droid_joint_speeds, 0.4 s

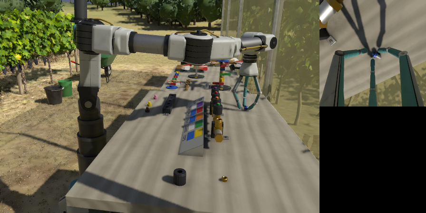R joints 88 30 -81 53 -98 92 -160, 709 -196 20, 0 0 -100, 100 5 0, 37, tips 0 -25 199, 22 12 200, -21 12 200. Torso joints 301. Base. Camera 81 -1193 387, 21 93 -31, 98 -22 0

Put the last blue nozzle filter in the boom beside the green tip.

[0.00, -0.01, 0.00, -0.02, 0.00, 0.00, 0.00, 0.79, 0.000, 0.000, 0.000, -0.007, -0.004, 0.001, 0.006, -0.005, 0.001, 0.000, 0.000, 0.000, 0.000]
